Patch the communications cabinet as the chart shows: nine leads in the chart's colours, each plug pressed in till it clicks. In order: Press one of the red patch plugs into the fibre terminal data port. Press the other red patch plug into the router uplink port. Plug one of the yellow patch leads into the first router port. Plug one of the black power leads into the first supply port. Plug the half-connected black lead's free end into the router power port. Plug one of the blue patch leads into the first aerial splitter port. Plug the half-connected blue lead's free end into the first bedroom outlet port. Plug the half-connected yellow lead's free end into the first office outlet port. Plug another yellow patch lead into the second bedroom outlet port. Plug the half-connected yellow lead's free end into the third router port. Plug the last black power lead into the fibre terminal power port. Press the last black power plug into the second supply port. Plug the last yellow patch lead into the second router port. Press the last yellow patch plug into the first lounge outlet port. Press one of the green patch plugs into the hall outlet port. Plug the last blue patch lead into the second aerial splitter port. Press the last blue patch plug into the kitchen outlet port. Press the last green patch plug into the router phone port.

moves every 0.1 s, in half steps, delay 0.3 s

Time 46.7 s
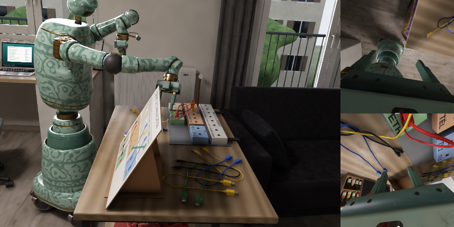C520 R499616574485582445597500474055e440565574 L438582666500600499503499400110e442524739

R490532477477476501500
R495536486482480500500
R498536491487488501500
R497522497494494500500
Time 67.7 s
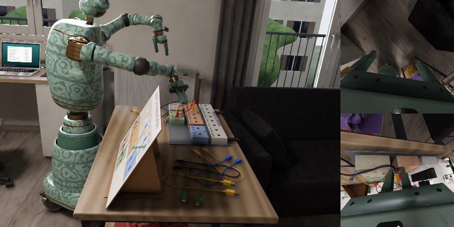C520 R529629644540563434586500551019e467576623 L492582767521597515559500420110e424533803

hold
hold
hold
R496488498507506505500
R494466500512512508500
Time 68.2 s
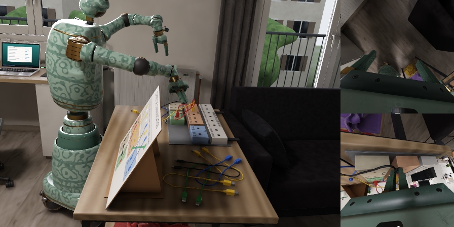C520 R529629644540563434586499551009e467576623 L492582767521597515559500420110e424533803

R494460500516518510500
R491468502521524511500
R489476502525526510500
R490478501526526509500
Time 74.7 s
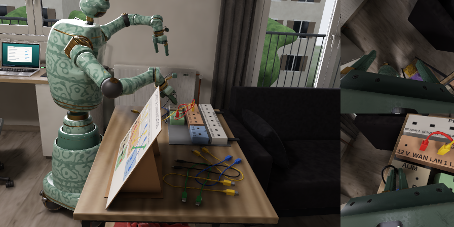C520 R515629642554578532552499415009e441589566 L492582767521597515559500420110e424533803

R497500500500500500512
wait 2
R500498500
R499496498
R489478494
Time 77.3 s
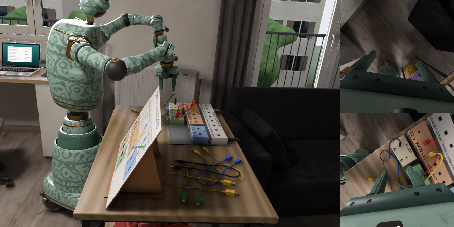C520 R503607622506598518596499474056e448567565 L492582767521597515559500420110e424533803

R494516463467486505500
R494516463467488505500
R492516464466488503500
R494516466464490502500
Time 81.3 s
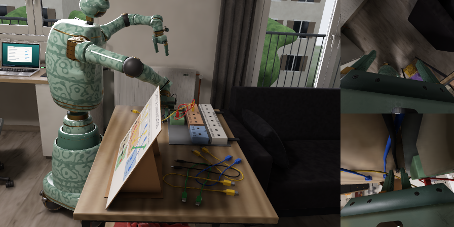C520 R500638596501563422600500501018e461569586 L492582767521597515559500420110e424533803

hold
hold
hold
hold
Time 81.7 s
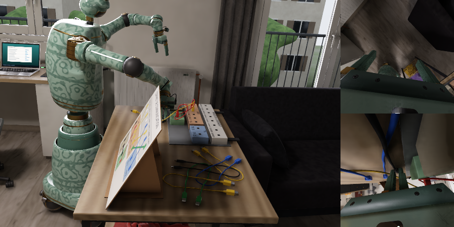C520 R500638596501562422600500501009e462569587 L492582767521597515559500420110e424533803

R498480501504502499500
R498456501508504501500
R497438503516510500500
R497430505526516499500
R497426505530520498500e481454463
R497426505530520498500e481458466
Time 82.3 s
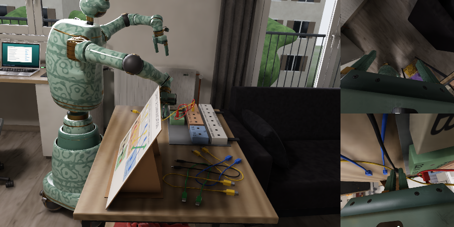C520 R499630596499568426600499498009e461563583 L492582767521597515559500420110e424533803

R498424507529520496500
R498426507529520496500
R498424507529520493500
R500424506529520493500
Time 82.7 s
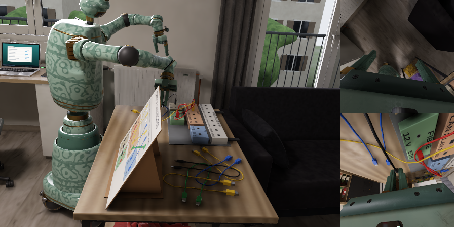C520 R499614598491583445599499483009e456552575 L492583767521597515559500420110e424533803

R500424506529520493500
R501424507527520492500
R506428513528520489500
R514440522526520488500
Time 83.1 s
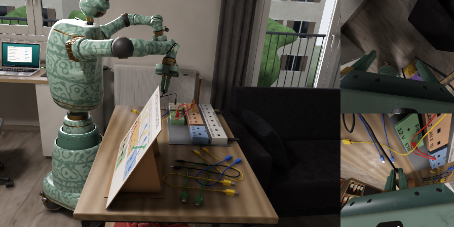C520 R499597599489593466595500468009e451543570 L492582767521597515559500420110e424533803

R525484534526518488500
R534532545526518488500
R540554545527520485500
R538556546527520482500
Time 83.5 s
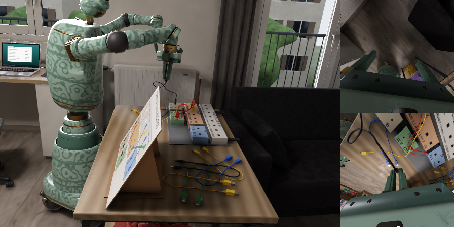C520 R502586605494599488589500454009e448540567 L492582767521597515559500420110e424533803

R539552548525520480500
R542546551524520482500
R549538556525518480500
R553530560524518479500
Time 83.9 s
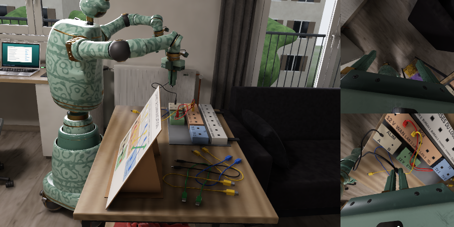C520 R511598615505600507581500441009e450550567 L492582767521597515559500420110e424533803

R553518560523520477500
R554508562523520477500
R556504560520520477500
R556508560519520476500
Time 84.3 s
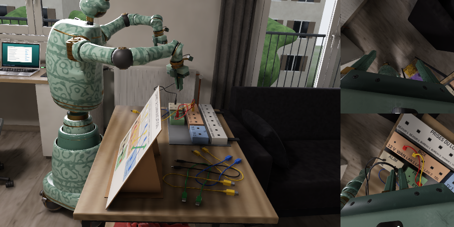C520 R522605628522595523571500430009e453558570 L492582767521597515559500420110e424533803

R546526550520520474500
R536546538519520476500
R521556521516516478500
R508560509510512484500
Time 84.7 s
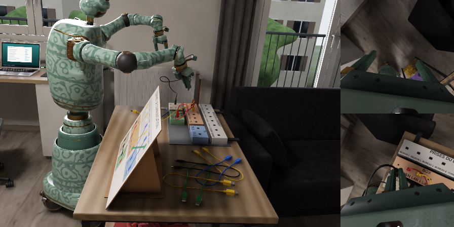C520 R534608640541585531560500420009e456564575 L492583767521597515559500420110e424533803

R500552503505506490500
R498540501502502496500
R499524498
hold
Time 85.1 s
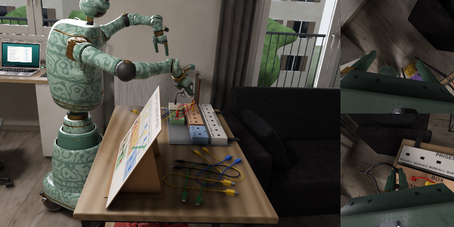C520 R537620643554577534553500415009e455573575 L492582767521597515559500420110e424533803

hold
hold
hold
hold
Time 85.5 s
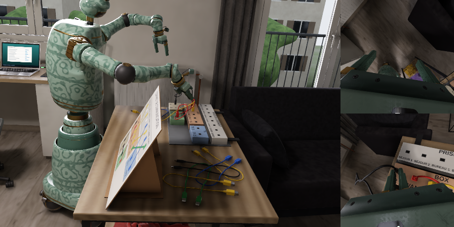C520 R537623643555577534552500415009e454574575 L492582767521597515559500420110e424533803

hold
hold
hold
R497504500500500497500
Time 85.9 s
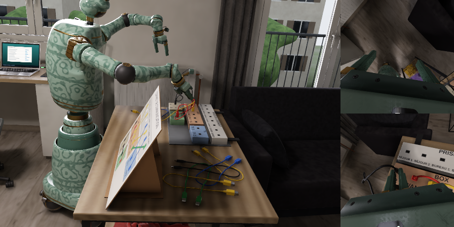C520 R537623643555577534552500415009e454574575 L492582767521597515559500420110e424533803

R497510500
R497514497500500497500
R497512497499500496500
R499508498
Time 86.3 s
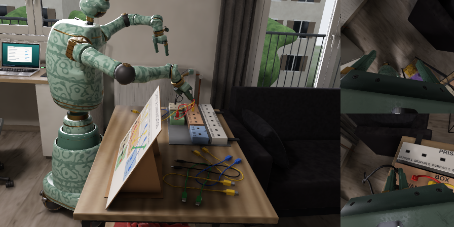C520 R537624643555576534552499415009e454575575 L492582767521597515559500420110e424533803

R497508500
R498508501
R500510500
R500510500
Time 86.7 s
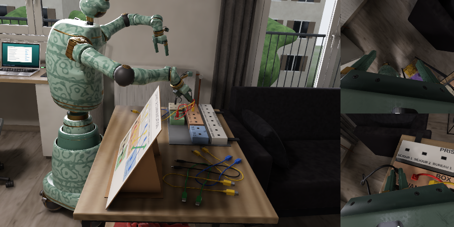C520 R537626643557575533553498415009e453577574 L492582767521597515559500420110e424533803

R500514500
hold
hold
hold
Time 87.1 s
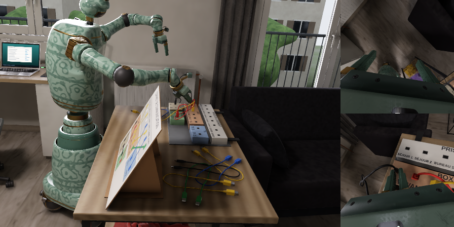C520 R537628643557575533552498415009e453578575 L492582767521597515559500420110e424533803

hold
R500512500
R501518502
R501522502
R503524503
R503524503
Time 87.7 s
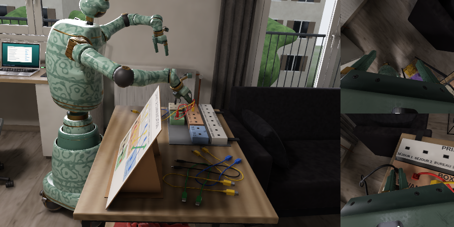C520 R537628643558575534552498415009e453578575 L492582767521597515559500420110e424533803

hold
hold
hold
R500510500
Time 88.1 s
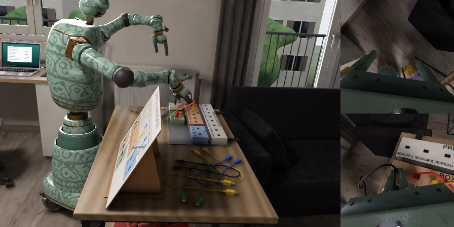C520 R537630643558574534552498415009e453579575 L492582767521597515559500420110e424533803

R497502500
R497500500
R497496500
hold
hold
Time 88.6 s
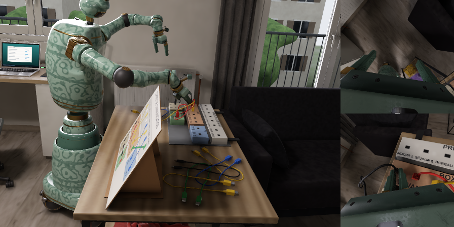C520 R537630643557575533552498415009e453579575 L492583767521597515559500420110e424533803

hold
R497498500500500500511
hold
hold
hold
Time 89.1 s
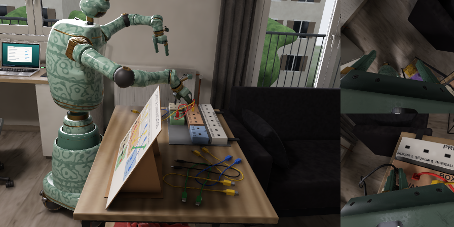C520 R537630643557575533553498415010e453578575 L492582767521597515559500420110e424533803

R496496498
R486478493
R479456489
R477432486
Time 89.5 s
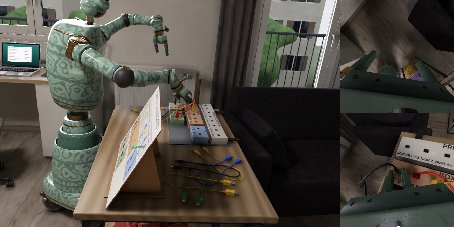C520 R536629642557575533552498415020e453578574 L492582767521597515559500420110e424533803

R477418486500498503509
R481420490492492512500
R483432493486488523512
R479446489481486527500
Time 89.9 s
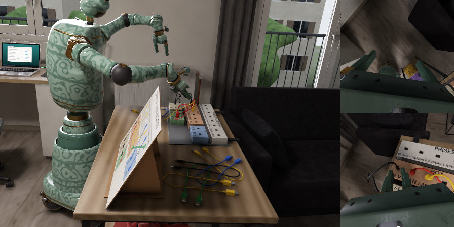C520 R532616639556575533553498415026e450572569 L492582767521597515559500420110e424533803

R472458480480484528509
R465474467480484528500
R460490458478486527509
R456504453478486527500
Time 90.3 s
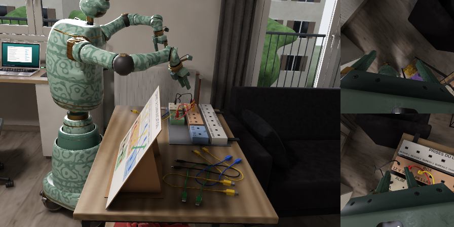C520 R527603636538588527561498421047e454561571 L492583767521597515559500420110e424533803

R458514452476484527500
R461518452474484525500
R459518453474486525500
R459518453474486525500
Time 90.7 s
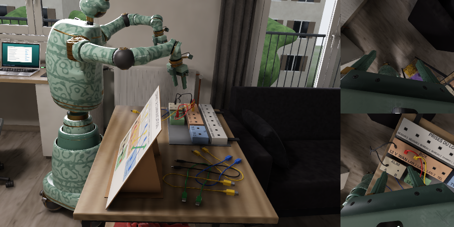C520 R518604626518597515570498428056e453556571 L492582767521597515559500420110e424533803

R461518452476486524500
R459518451474484522500
R459516451472484522500
R459516451470486521500
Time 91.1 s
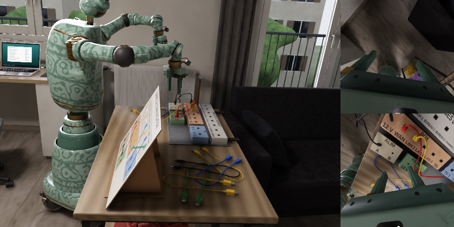C520 R510608616499600497577499436056e454554571 L492582767521597515559500420110e424533803

R461516452470486521500
R462516451470486521500
R462514451470484518500
R463514452470484518500
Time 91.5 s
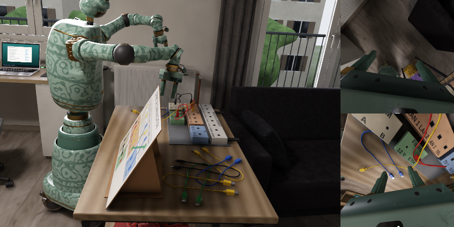C520 R501611605485596476584499446056e454552571 L492582767521597515559500420110e424533803

R465516451470486518500
R468520454469486516500
R469526458468486515500
R473534463469486514500
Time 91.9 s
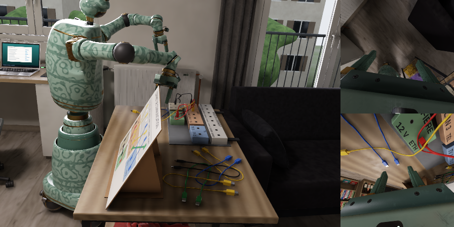C520 R493614594477586453590500456056e454551572 L492582767521597515559500420110e424533803

R478540469471486512500
R487540479478488508500
R494536490486494505500
R496522495
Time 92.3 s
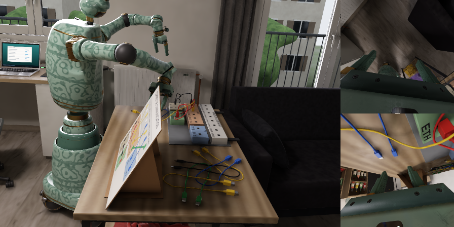C520 R488622585475569432594500466056e456553574 L492582767521597515559500420110e424533803

R497508500
hold
R500498500500498500500
R500502500500498500466
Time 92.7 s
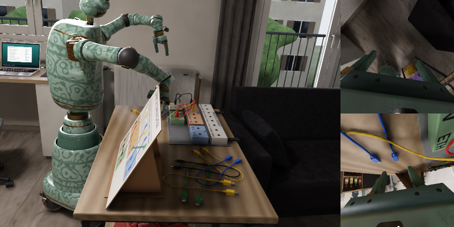C520 R487627584476564427595500468056e457557577 L492582767521597515559500420110e424533803

R500518494
R501534492500498500500
R500538494
R499534498
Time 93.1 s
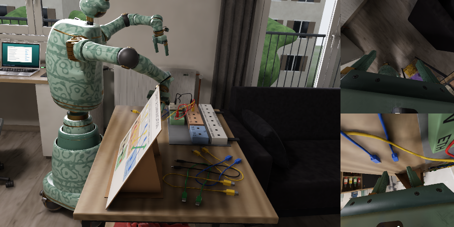C520 R487629584476564427595500469022e457558576 L492582767521597515559500420110e424533803

R500528500
R500522500
R500514500
R497508500
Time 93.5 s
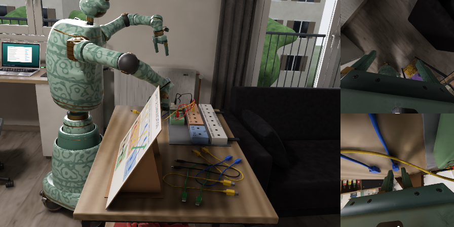C520 R487637583477564427595500470022e457564577 L492582767521597515559500420110e424533803

R497506500503498500479
hold
R497506500501500502500
hold
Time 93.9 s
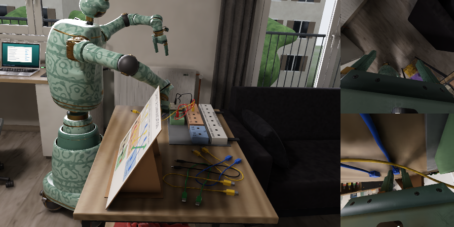C520 R487638583477564426595499470022e458565578 L492582767521597515559500420110e424533803

hold
hold
R497502500503502500500
R498482501507504499500
R500458503511508498500
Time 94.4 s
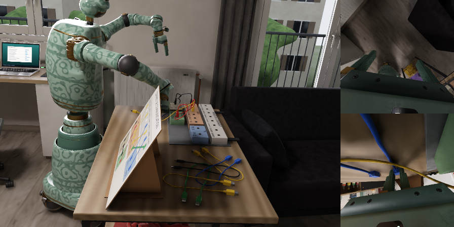C520 R488638583478564426596499470014e458565578 L492582767521597515559500420110e424533803

R500446506517514493500
R500448506523520490500
R504454502526522490500
R510454499525524489500
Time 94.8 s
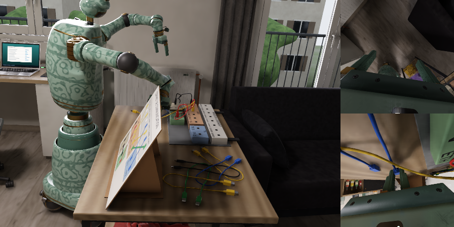C520 R488631584475571434594499465014e455560574 L492582767521597515559500420110e424533803

R516456497524524487500
R520458496524522485500
R526460493524522485500
R530464489522522483500
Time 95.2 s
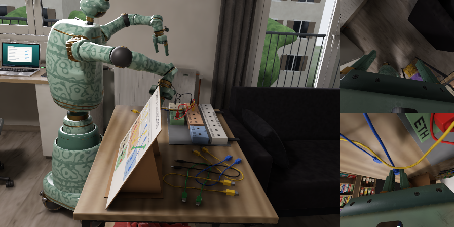C520 R490621584472584454586500448014e450554567 L492582767521597515559500420110e424533803

R535466488523524480500
R536470487523522480500
R541472486520522480500
R542476484518522479500
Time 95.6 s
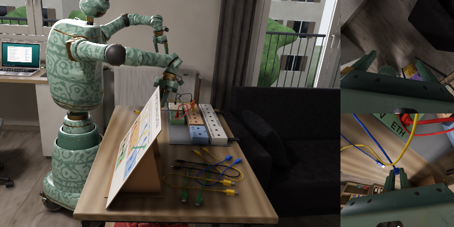C520 R496613582478594474575500434014e445552562 L492582767521597515559500420110e424533803

R544478483520522477500
R545480482519522476500
R547484480516522476500
R547488480516522476500
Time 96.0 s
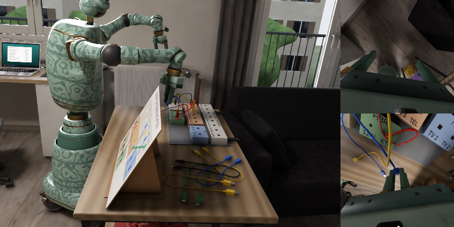C520 R506607578490599492563500422014e442552559 L492582767521597515559500420110e424533803

R548490479514524474500
R550492478514524474500
R550494478512522474500
R552496478510522472500
